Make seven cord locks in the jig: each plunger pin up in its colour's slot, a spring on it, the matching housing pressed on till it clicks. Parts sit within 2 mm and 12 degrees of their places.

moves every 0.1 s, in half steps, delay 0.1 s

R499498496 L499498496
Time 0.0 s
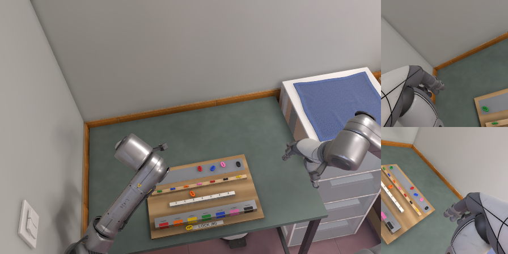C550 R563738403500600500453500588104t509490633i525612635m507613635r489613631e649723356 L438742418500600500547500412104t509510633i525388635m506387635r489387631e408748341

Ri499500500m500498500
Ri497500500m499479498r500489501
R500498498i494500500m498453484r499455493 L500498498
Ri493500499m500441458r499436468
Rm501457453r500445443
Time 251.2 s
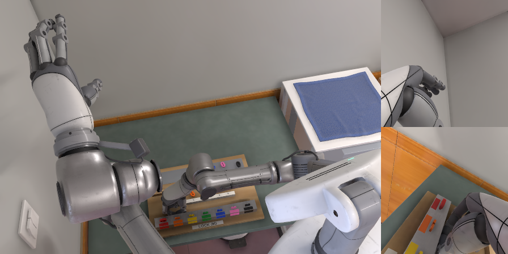C550 R464804406502599486401500487000t519547622i520558623m507547571r489544563e575755416 L446595370496517598537592486104t509510633i525388635m506387635r489387631e441685356

Rt502516492r500501499
Rt501513493i502489494r500502499
Rt501511494i502491495m500501501r500501500
hold
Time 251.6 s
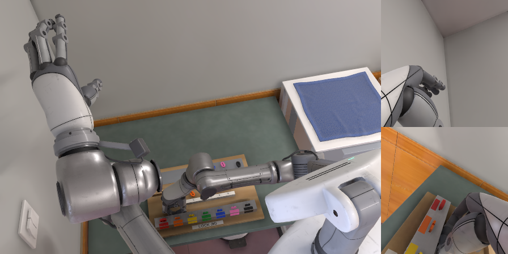C550 R464804406502599486401500487000t519547622i519558623m507548569r489546561e575755416 L446595370496517598537592486104t509510633i525388635m506387635r489387631e441685356

Rt501511494i502490495m499500502r500499502
Rt502512494
Rt502513493i502489494r500500501
Rt502514493i502488494
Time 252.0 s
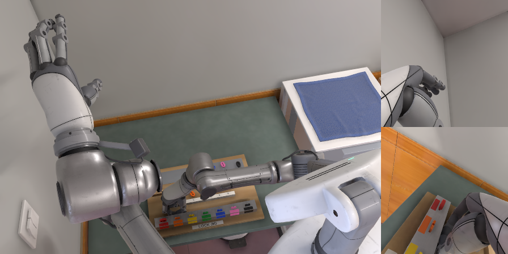C550 R464804406502599486401500487000t519547622i520558623m507548571r489545563e575755416 L446595370496517598537592486104t509510633i525388635m506387635r489387631e441685356

R502496501t502515492m500500499
R501496503t502515492i503487493r500500499
R500496504t502516491i503486492
R500498504t502517491
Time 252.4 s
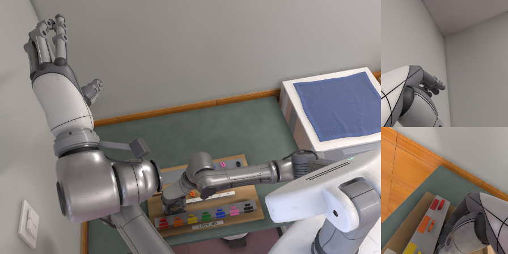C550 R464803407502599486401500487000t519547623i519558623m507548570r489545562e575755416 L446595370496517598537592486104t509510633i525388635m506387635r489387631e441685356

R500498506t502518490i503485491m500501499r500501499
R500498506t502518490i503484491
R500498504t502519489i503484490m500501498r500501499
R501498503t503519489
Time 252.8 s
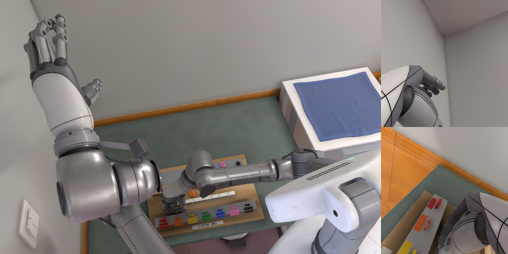C550 R464803408502599486401500487000t519547623i520558623m507549569r489546561e575754417 L446595370496517598537592486104t509510633i525388635m506387635r489387631e441685356

Rt503519489r500500499
Rt503519489
Rt503519489
Rt503519489
Rt503519489
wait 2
R501496498
R501494498
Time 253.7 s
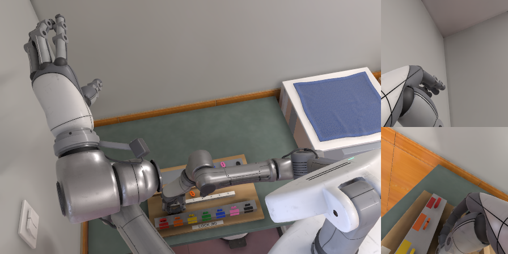C550 R464803409502599486401500487000t519547623i521558623m507549568r489546560e575754417 L446595370496517598537592486104t509510633i525388635m506387635r489387631e441685356

R501494498
R501494498
R501490498
R501488498
